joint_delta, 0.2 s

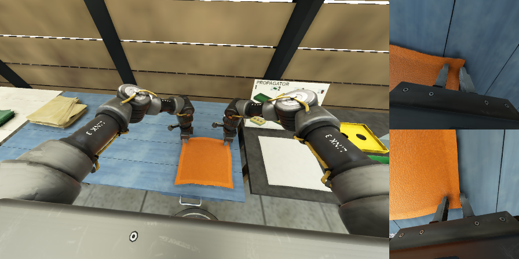R joints 81 7 -125 62 -54 7 60, 585 -147 815, 1 0 -100, 100 1 1, 27. L joints 79 2 -121 58 -57 7 62, 581 99 815, 0 0 -100, 100 1 0, 26. Torso joints 821. Base. Head 5 52. Camera 122 7 1510, 61 5 -79, 9 -100 0

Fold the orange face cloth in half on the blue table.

R497502501506501497502491 L498503501508501495502492 B500500500
